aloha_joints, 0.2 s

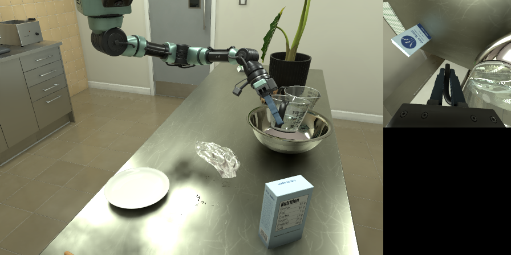R joints -104 71 80 89 -85 -53 -22, 472 415 190, 74 4 -67, -48 73 -48, 12. Torso joints 685. Camera 1085 -195 600, -79 39 -47, 44 90 0
[-1.820, 1.245, 1.392, 1.562, -1.476, -0.933, -0.390, 0.15, 0.685]

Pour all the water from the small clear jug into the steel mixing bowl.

[-1.827, 1.247, 1.396, 1.558, -1.449, -0.920, -0.430, 0.00, 0.685]
